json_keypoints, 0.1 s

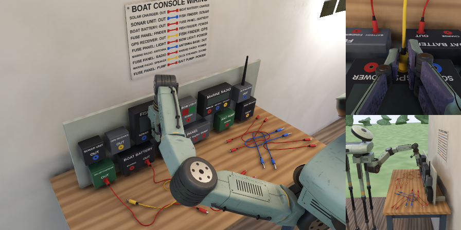R 769 153 188, 20 0 -98, 0 100 0, 11. Base. Camera 52 596 853, 67 -48 -56, -58 -82 1
{"arm": {"points": [745.3, 153.3, 306.1, 769.2, 137.5, 188.5, 769.2, 169.0, 188.5]}, "base": [0.0, 0.0, 0.000]}

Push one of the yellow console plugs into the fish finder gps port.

{"arm": {"points": [746.7, 153.2, 304.8, 772.4, 143.4, 187.6, 772.3, 163.4, 187.6]}, "base": [0.1, 0.0, 0.000]}
